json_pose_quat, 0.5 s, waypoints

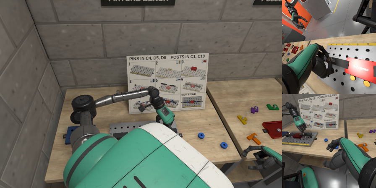R 495 -215 155, -44 54 -72, 77 63 1, 42, tips 15 18 124, 24 75 126, 6 75 125, -10 40 66, -21 39 60. L 439 182 86, 1 -1 -100, 7 100 -1, 10, tips 18 -29 106, 18 -64 107, 6 -44 64, -10 -42 57, -22 -41 52. Base. Camera -74 -30 888, 57 41 -71, 62 -78 4
{"right": {"position": [0.495, -0.215, 0.155], "rotation": [0.337, -0.395, -0.839, -0.164], "gripper": 0.042, "thumb": [0.015, 0.018, 0.124], "index": [0.024, 0.075, 0.126], "middle": [0.006, 0.075, 0.125], "ring": [-0.010, 0.040, 0.066], "little": [-0.021, 0.039, 0.060]}, "left": {"position": [0.439, 0.182, 0.086], "rotation": [0.003, 0.036, 0.999, -0.005], "gripper": 0.010, "thumb": [0.018, -0.029, 0.106], "index": [0.018, -0.064, 0.107], "middle": [0.006, -0.044, 0.064], "ring": [-0.010, -0.042, 0.057], "little": [-0.022, -0.041, 0.052]}, "base": [0.000, 0.000, 0.000]}

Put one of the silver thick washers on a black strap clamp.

{"right": {"position": [0.495, -0.214, 0.155], "ring": [-0.010, 0.041, 0.066]}, "left": {"position": [0.438, 0.182, 0.083], "rotation": [0.005, 0.037, 0.999, -0.008], "gripper": 0.006, "thumb": [0.018, -0.031, 0.105], "index": [0.019, -0.061, 0.106], "middle": [0.006, -0.045, 0.065], "ring": [-0.010, -0.043, 0.057], "little": [-0.021, -0.041, 0.052]}, "base": [0.000, 0.000, -0.001]}
